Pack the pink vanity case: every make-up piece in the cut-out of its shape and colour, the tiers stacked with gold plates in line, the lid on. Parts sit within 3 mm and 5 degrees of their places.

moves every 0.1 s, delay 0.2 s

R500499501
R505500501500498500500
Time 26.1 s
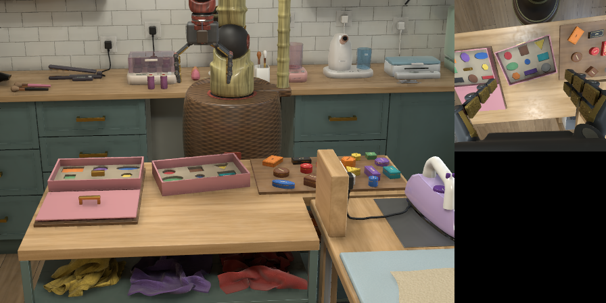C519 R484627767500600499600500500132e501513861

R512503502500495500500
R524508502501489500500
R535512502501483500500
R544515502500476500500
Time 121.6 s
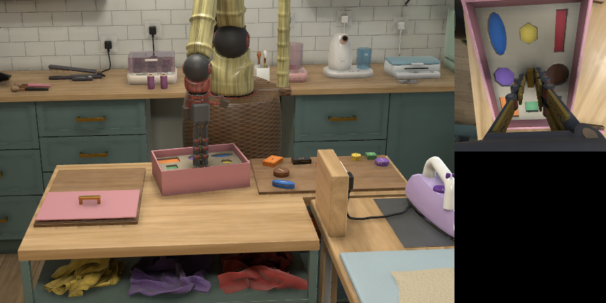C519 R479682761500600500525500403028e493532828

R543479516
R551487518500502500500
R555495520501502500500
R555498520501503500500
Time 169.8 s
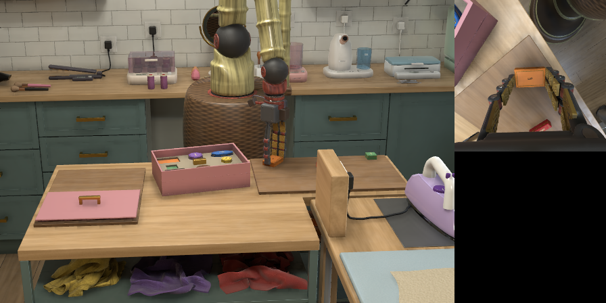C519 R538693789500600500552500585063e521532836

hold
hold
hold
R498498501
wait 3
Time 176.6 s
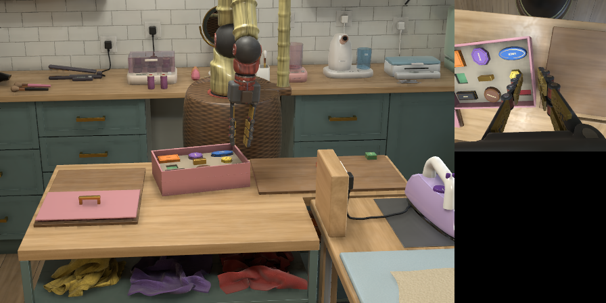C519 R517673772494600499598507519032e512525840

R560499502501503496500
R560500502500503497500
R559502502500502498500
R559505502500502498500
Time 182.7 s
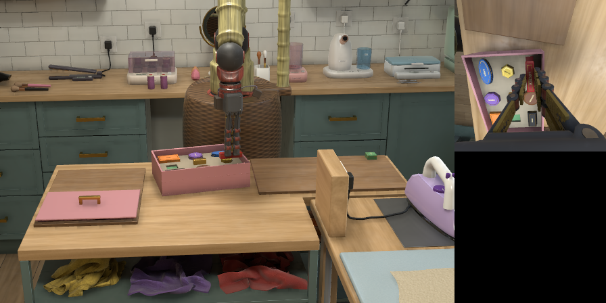C519 R504674752500600500525500403016e504531827

hold
R500505502
R501511502
R501516502
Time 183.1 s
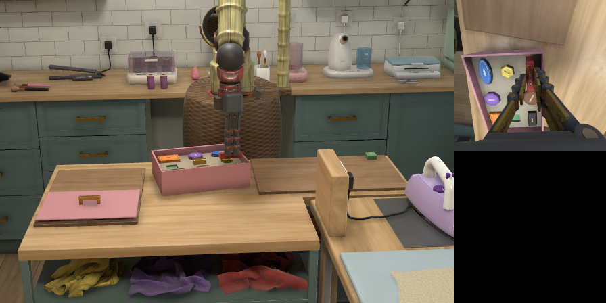C519 R504674752500600500525500403016e504532826

R500516501
R500514502
R499509502
R499505501
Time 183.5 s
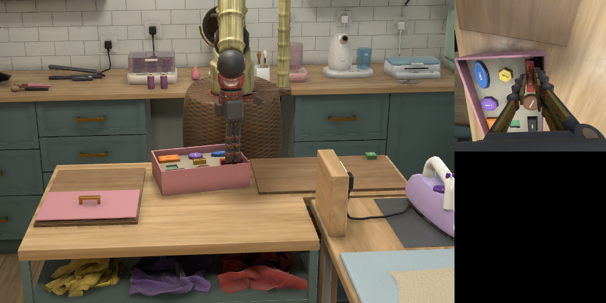C519 R504681752500600500525500403016e504535823

R499502501499499500510
R499501501500499500505
R499500501500500500500
hold
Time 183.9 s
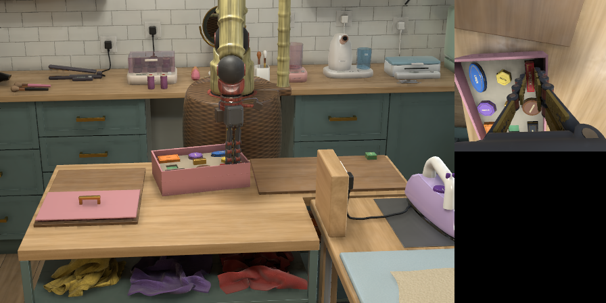C519 R504683752500600500525500403016e504536822

hold
hold
hold
hold
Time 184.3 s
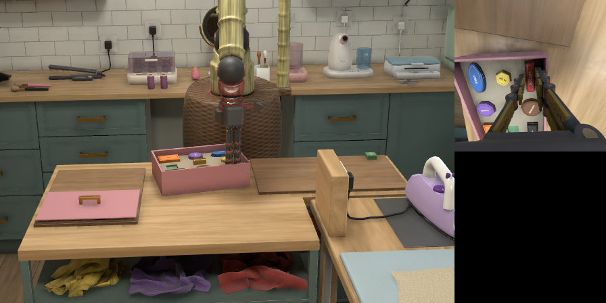C519 R504684752500600500525500403021e504536821

R500489501
R503480502500500500525
R515473507
R530475514
R544481520500501500500
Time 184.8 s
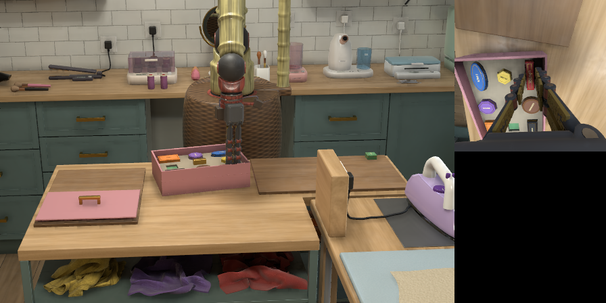C519 R505679752500600500525500403021e505533826

R551489522
R554496524500501500500
R554498523500502499500
R553500524501503499500
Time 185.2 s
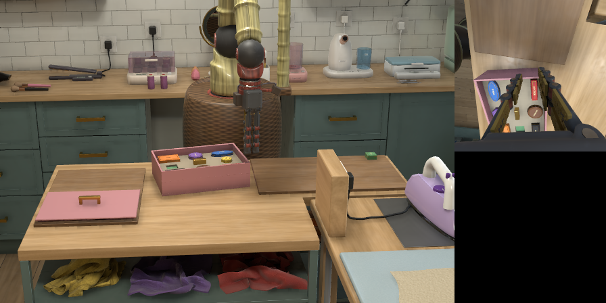C519 R523673760499600499524500403042e514528833

R553499523501503499500
R553499524501503499500
R554499524500503499500
R554499524500503499500
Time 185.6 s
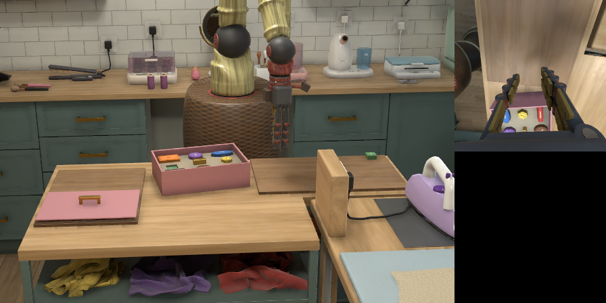C519 R546673769499600500520500402046e523527838

R554499524500503499500
R554499523500503498500
R554499523501503498500
R554499523501503499500
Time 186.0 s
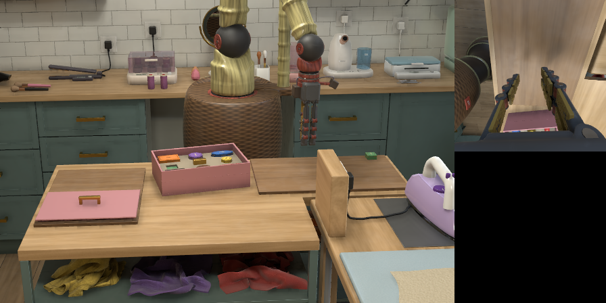C519 R568673779499600499516499401046e532528841

R554499523500503499500
R554500524500503499500
R554500524500503499500
R554503524501503499500
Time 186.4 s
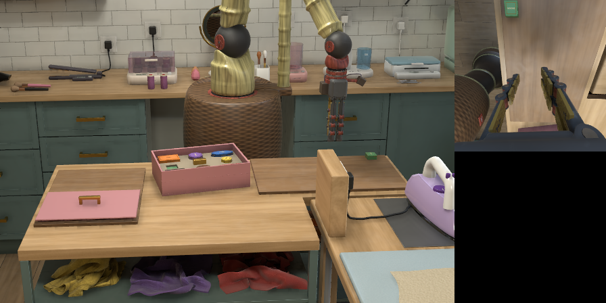C519 R590673788499600499512499401046e542530844

R553508522500503498500
R545517519
R535524515500501499500
R520525510
